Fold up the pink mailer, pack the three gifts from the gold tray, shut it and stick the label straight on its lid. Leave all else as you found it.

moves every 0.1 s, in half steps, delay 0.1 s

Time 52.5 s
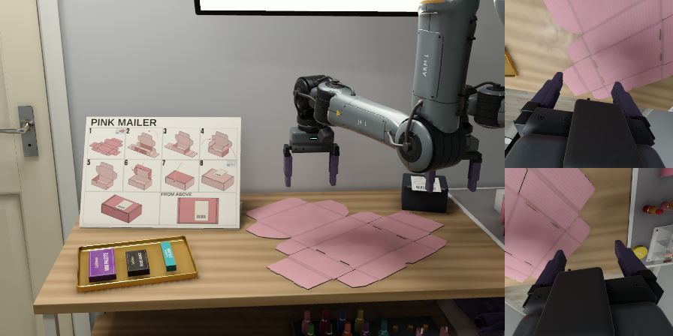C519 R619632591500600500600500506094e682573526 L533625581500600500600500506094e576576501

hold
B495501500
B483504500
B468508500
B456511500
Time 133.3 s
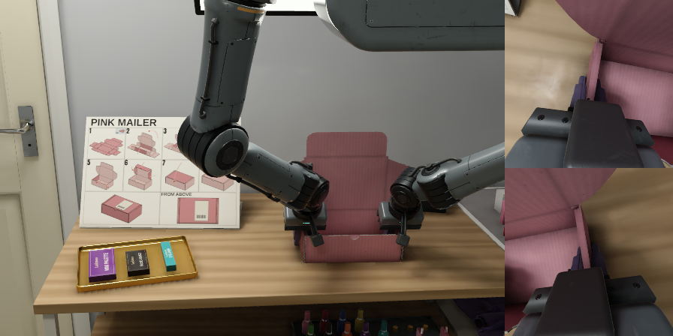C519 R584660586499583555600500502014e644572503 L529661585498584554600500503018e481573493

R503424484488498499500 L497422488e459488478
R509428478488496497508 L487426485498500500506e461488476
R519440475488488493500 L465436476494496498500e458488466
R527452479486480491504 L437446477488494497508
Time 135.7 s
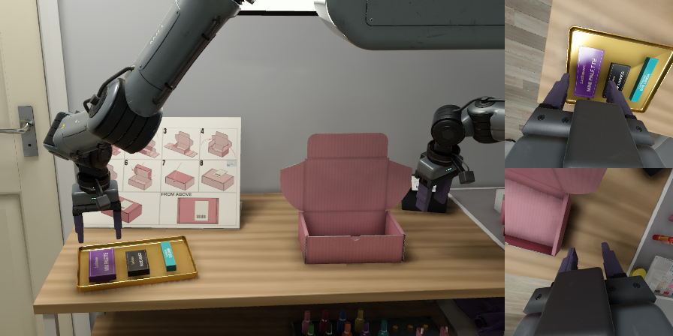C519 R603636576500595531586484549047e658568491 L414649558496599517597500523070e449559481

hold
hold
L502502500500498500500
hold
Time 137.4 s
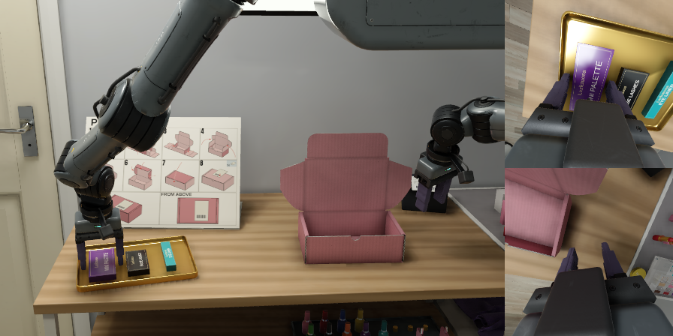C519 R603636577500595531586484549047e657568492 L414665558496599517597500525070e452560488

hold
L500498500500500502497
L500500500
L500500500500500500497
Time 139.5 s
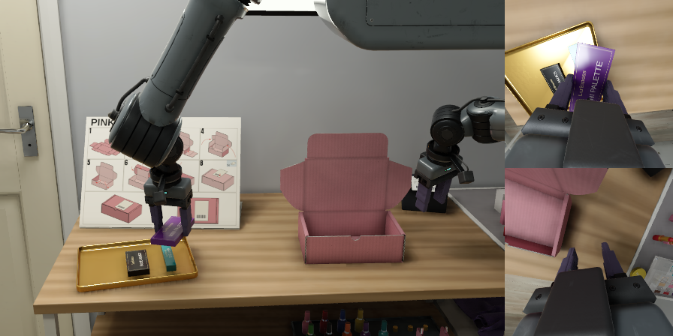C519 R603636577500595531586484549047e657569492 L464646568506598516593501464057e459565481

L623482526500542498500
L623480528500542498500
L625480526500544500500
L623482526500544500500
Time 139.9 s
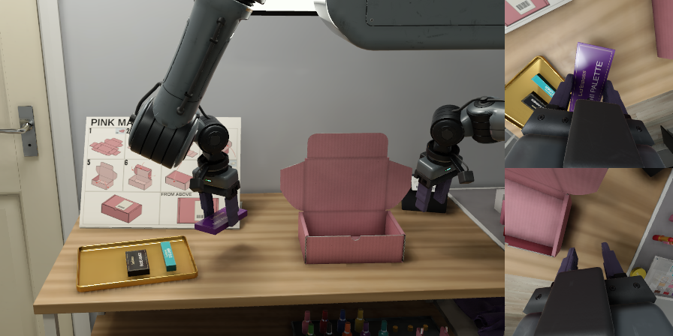C519 R603636577500595531586484549047e657568492 L492642574511598514576500435057e467568490

L621484524500544500500
L621488522500548500500
L623494518498550500500e557502561
L623500516498552500500e561498561
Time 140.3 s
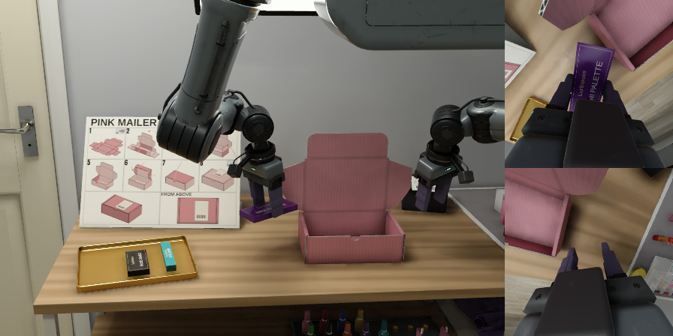C519 R603636577500595531586484549047e657569492 L516639578514599509552501415057e478569504

L625502514500552498500e559492561
L621504514500550498500e561488561
L618506512500546500500
L602508509500534500500
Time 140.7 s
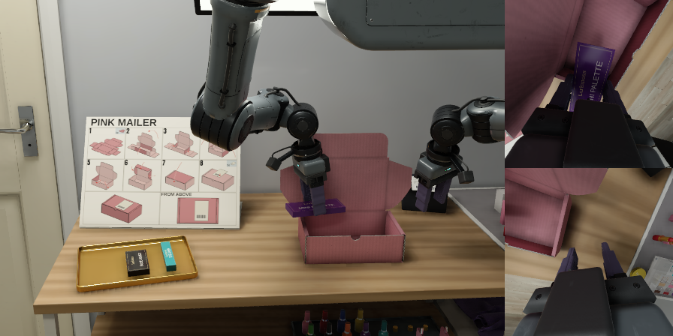C519 R603636577500595531586484549047e657569492 L546640582517599502511500401057e492566517

L576510506500518500500
L540508502500508500500
hold
hold
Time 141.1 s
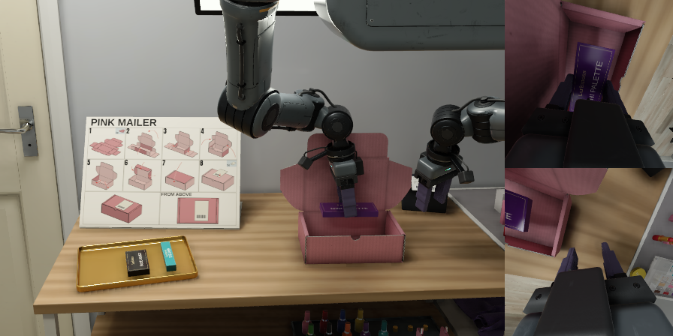C519 R603636577500595531586484549047e657569492 L557642582517599500502500400057e498564522

hold
L502526496
L504554492
L502564492
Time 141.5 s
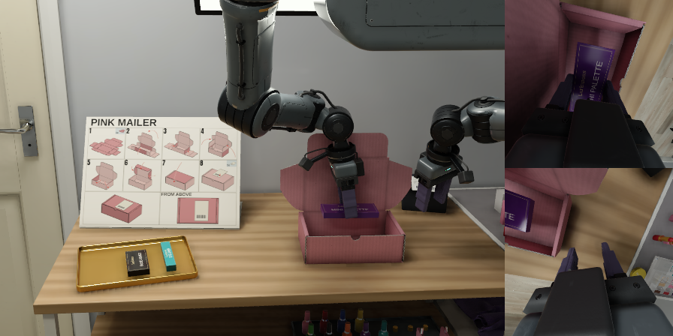C519 R603636577500595531586484549047e657569492 L557648581517599500502500400057e498564522

L502562498
L500560502
L498558500
L498542500
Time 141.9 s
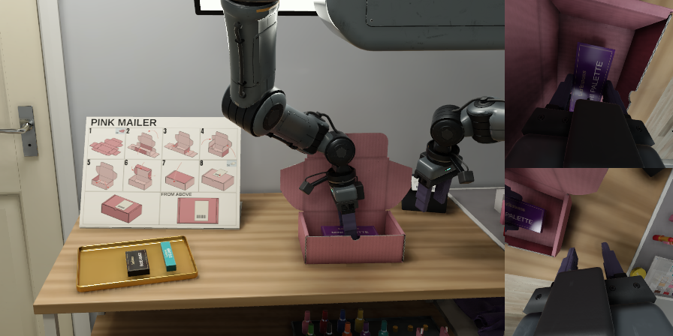C519 R603636577500595531586484549047e657569492 L557660581517599500502500400057e502563524

L500524500502500498514
L500510502
hold
hold
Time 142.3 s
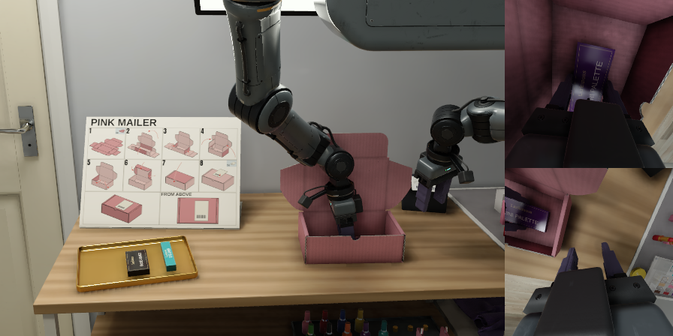C519 R603636577500595531586484549047e657569492 L557665581518598501502500400057e503563524

hold
hold
L500494498
L502462500
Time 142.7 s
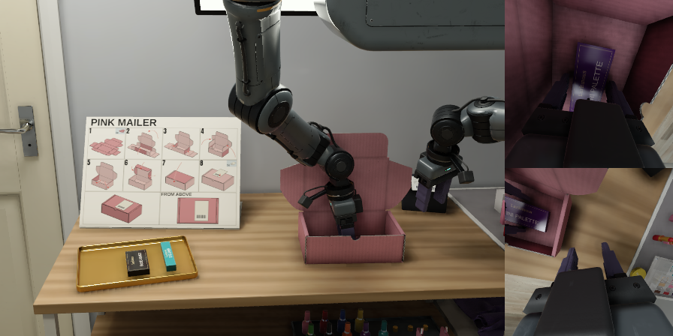C519 R603636577500595531586484549047e657569492 L557664581518598501502500400071e503563524

L500426500
L490404500498496500500
L476402497498492500500
L442428495500478500500
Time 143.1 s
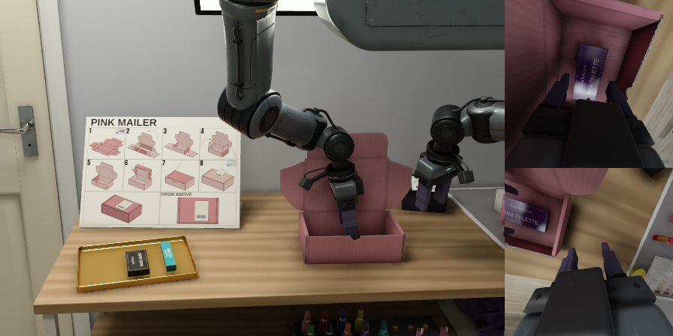C519 R603636577499595531586484549047e657569492 L556648581518598501504500400071e496566520

L404462492500464502500
L383484487498456502500
L375494486498452500500
L373498486498452500500
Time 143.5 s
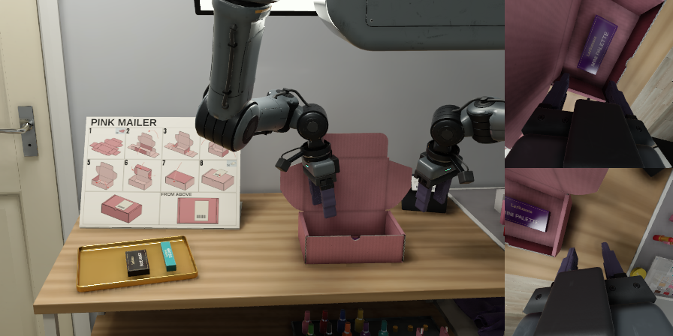C519 R603636577499595531586484549047e657569492 L535640579516598506532500405071e483569508

L373498486500450500500e449506440
L373498484500448500500e453504438
L373502480500448500500e455498440
L375504478500448500500
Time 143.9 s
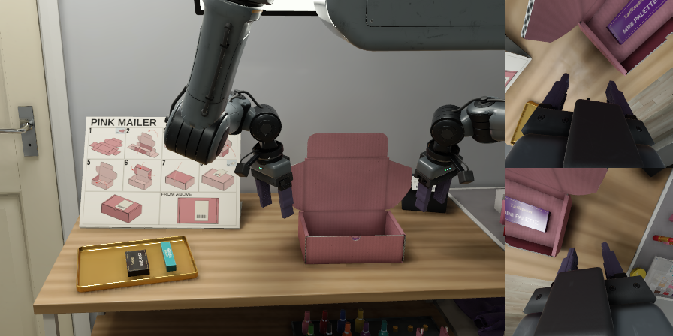C519 R603636577499595531586484549047e657569492 L507639575513598511565500424071e472570494

L377504476500446500500
L377506474500446500500
L377506474500446500500
L375506474500446502500
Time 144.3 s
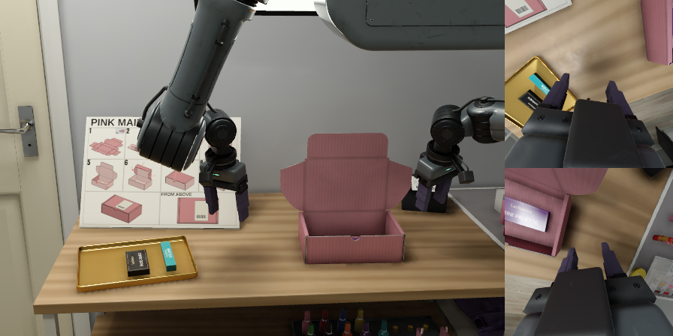C519 R603636577499595531586484549047e657569492 L479640570508598516590499457071e464568482

L375506476500446502500
L377506476500446500500
L379506474500446500500
L389512477500450500500e491494488
